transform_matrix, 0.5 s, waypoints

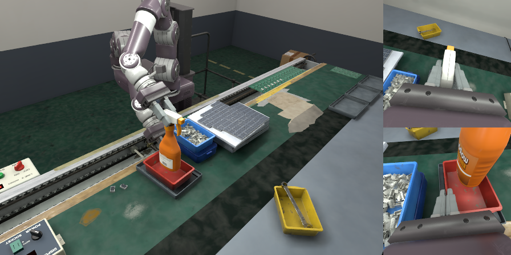R 273 475 822, -1 82 -58, 99 8 10, 5. L 324 538 1028, -7 82 -57, 100 9 0, 28. Camera 759 1053 1474, -58 -57 -58, -72 69 4
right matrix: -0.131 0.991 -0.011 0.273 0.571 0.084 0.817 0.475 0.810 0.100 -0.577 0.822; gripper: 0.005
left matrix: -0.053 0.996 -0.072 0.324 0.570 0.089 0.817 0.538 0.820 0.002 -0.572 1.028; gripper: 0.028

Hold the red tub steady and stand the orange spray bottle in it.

right matrix: -0.129 0.991 -0.020 0.273 0.563 0.090 0.822 0.475 0.816 0.095 -0.570 0.821; gripper: 0.000
left matrix: -0.054 0.995 -0.083 0.325 0.572 0.099 0.814 0.537 0.818 -0.003 -0.575 0.985; gripper: 0.000
